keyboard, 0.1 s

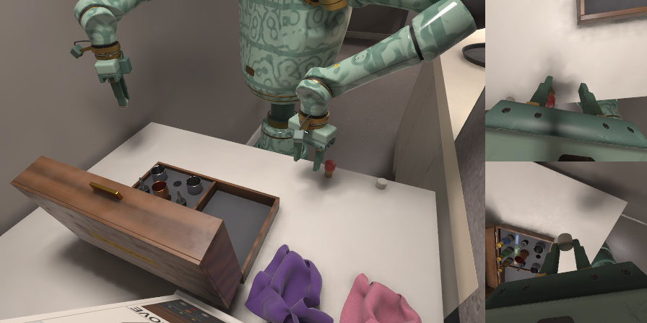R -360 352 722, -2 100 0, -11 -1 99, 27. L 150 482 567, -1 100 0, -71 -1 70, 51. Base. Camera 584, -3 64 77, 100 5 0

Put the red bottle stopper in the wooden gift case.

R> x5 L> d14 f3 w7
